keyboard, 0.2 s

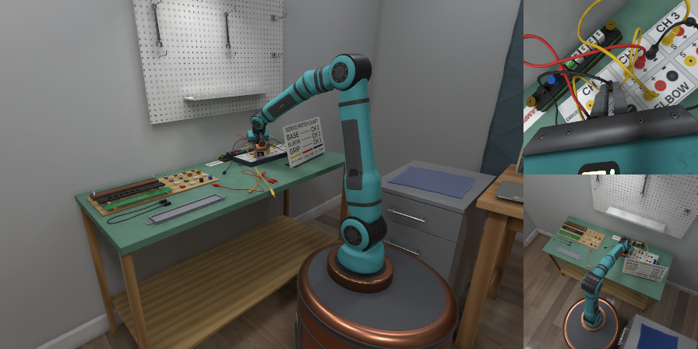R -42 432 1644, -14 80 58, 97 0 24, 10. Base. Camera 1252, -1 34 94, 100 2 0

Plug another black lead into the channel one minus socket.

> f5 s1 x10
